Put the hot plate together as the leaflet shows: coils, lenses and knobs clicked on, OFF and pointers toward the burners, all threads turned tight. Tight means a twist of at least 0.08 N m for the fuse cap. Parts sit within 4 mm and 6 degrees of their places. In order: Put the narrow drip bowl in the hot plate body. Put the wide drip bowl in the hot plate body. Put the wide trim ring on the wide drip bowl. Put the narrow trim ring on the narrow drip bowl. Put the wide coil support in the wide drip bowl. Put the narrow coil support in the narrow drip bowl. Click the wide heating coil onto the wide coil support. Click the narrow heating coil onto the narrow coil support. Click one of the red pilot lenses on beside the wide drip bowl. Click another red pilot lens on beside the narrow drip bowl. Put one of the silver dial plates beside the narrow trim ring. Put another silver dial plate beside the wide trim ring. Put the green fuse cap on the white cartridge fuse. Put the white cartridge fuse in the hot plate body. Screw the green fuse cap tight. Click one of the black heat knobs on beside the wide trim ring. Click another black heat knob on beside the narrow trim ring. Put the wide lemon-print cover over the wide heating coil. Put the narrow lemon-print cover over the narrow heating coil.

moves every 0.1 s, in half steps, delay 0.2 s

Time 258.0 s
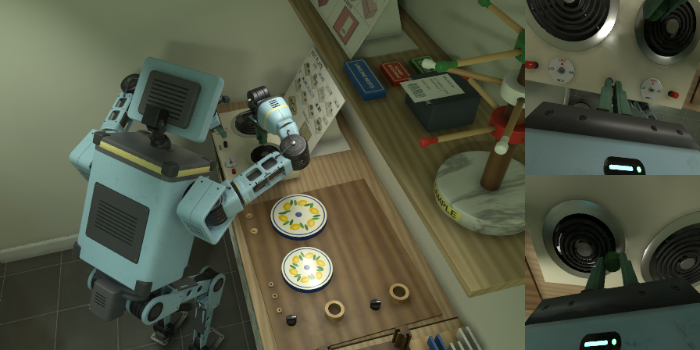C545 R478832630500600500440500580026e509786560 L439826634533594509525500403005e353784663

hold
L500504504
L502508508
L501510506
L501510502
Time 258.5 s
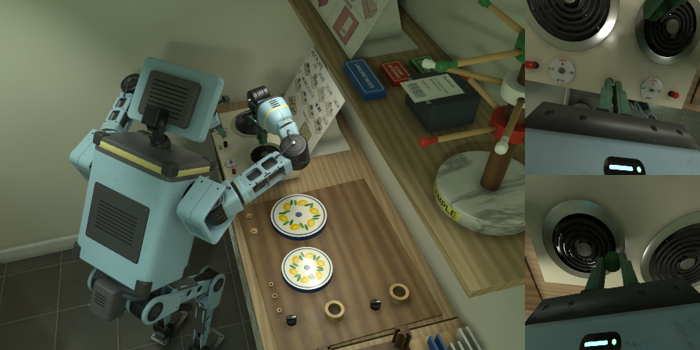C545 R478832630500600500440500580026e508786560 L439827635533594509525500403005e353785663

L500506500
hold
hold
hold
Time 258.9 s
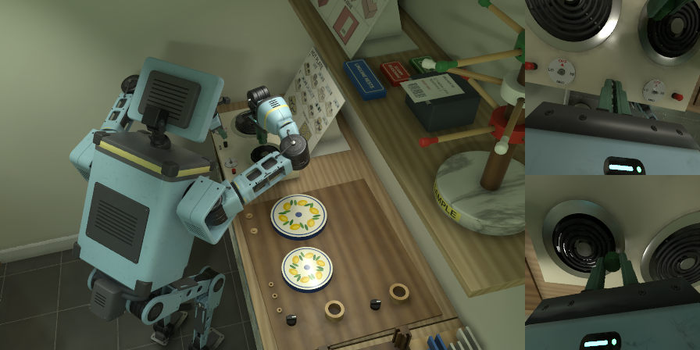C545 R478832630500600500440500580026e508786560 L439828635533594509525500403005e353786663

hold
L500506500497498499500
L501512497
L501510497500500500500
L500504500
hold
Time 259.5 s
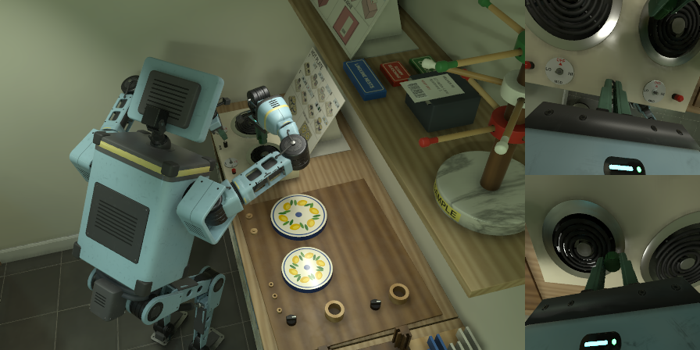C545 R478832630500600500440500580026e508786560 L439830635533594508525499403005e353787663

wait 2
L500508500
L500518500
L500522500
L500518500
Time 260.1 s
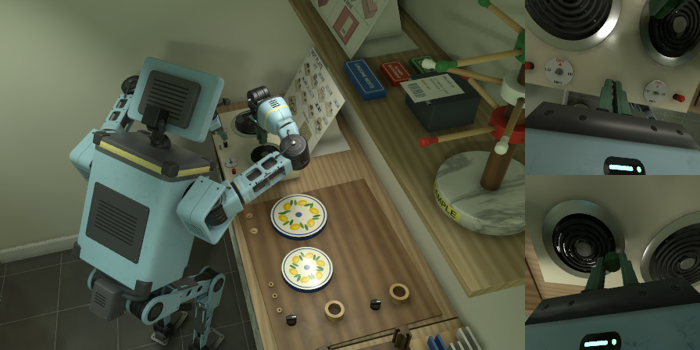C545 R478832630500600500440500580026e508786560 L439831635533594508525500403005e353788664

L500510500
hold
hold
hold
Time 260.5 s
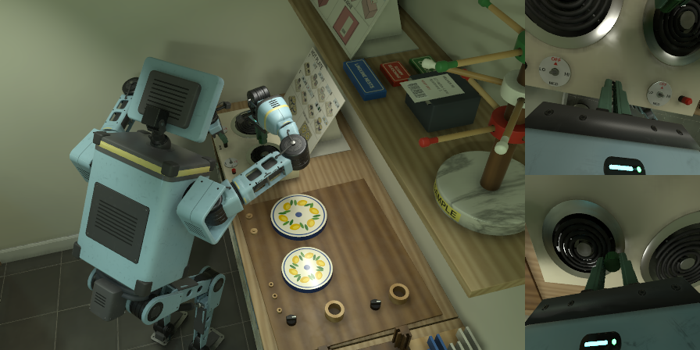C545 R478832630500600500440500580026e508786560 L439834635533594508525500403005e353789664

L500500500500500500510
L500500500500500500509
hold
hold
hold
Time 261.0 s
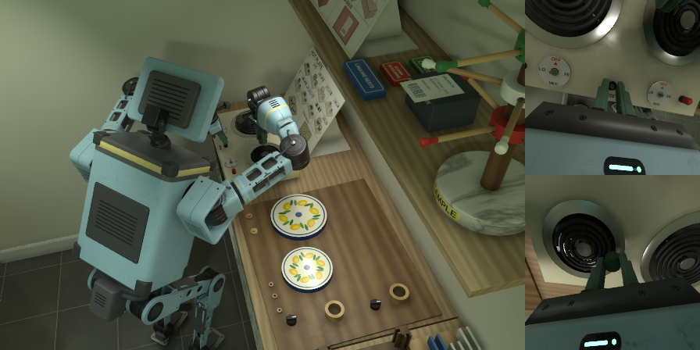C545 R478832630500600500440500580026e508786560 L439834635533594508525500403014e353789664

hold
R493492500500496500500 L500488500
R479476501500490500500 L500468500
R460470503500474500500 L480462502
R439476506500456500500 L445472509
R421484508500444500500 L413488514e413498514
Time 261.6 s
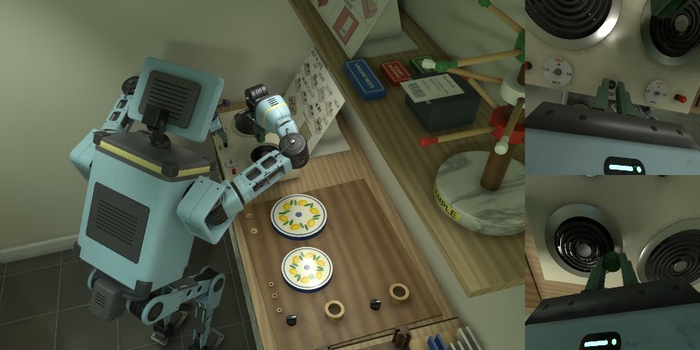C545 R474828630500600500433500574026e507784562 L438829635533594508525500403014e351787664

R414486507499440498500 L393500520e389504513
R413488506500440500500 L384508520e378510505
R413488506500440500500 L382510521
R422490507500444500500 L384508520
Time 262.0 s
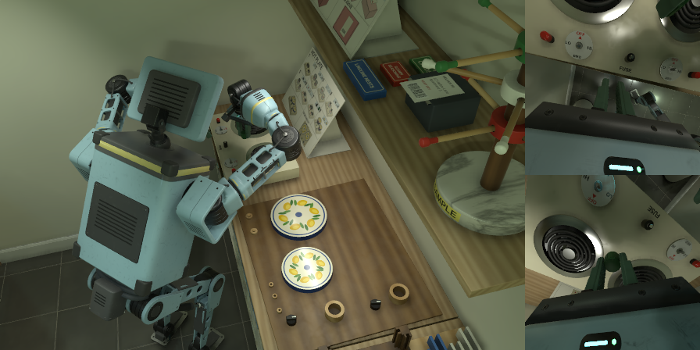C545 R456825632500600500408500539026e500782570 L416828639534594508525500403014e329787666

R436494506500448500500 L388508520
R453508503501462502500 L407508516
R470526501501482502500 L434506511
R485528502 L462504506
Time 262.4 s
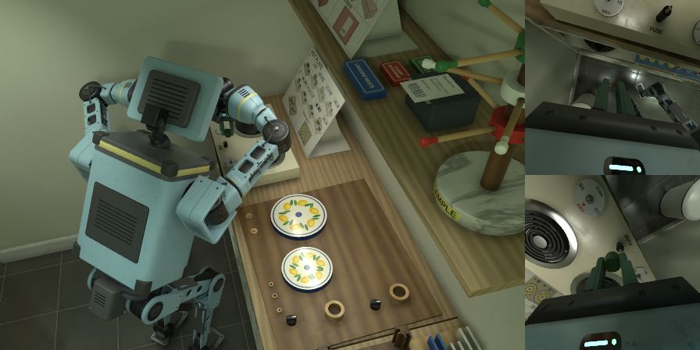C545 R442824633500600500400500503026e493782577 L393830642534594508525500403014e303792661

R494516501500500500500
hold
R502500499
hold
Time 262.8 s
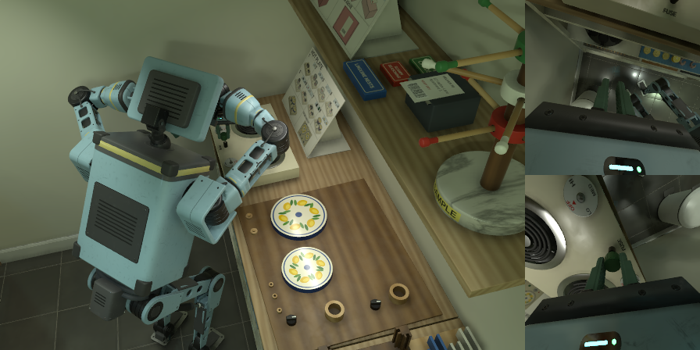C545 R440828633500600500400500501026e492784578 L388831643533594508525500403014e298793659

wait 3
R501506502
R504512502
R504512502
hold
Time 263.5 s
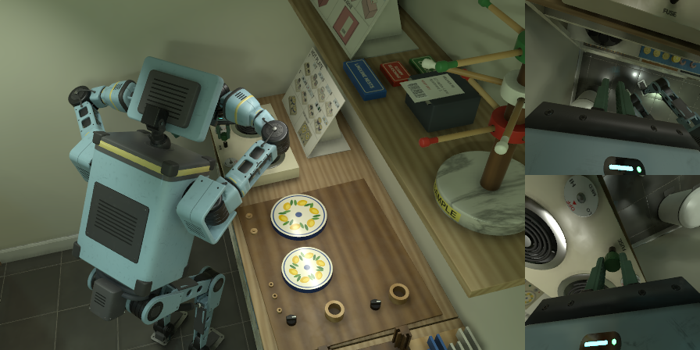C545 R440829633500600500400500501026e493785578 L388831643533594508525500403014e298793659

hold
hold
hold
R498504501
R497510499
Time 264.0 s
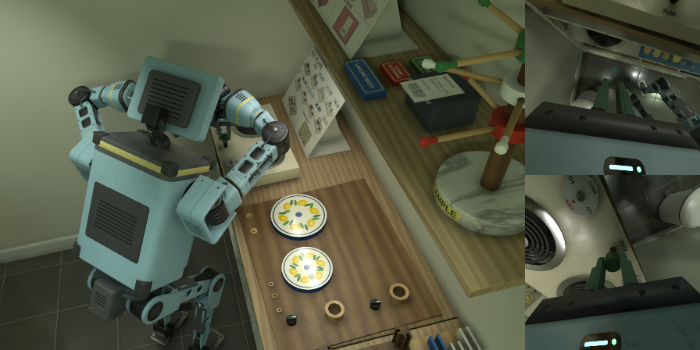C545 R441830633500600500400500501026e493785578 L388831643533594508525500403014e298793659

R499516498
R500516500
R500514500
R500512500
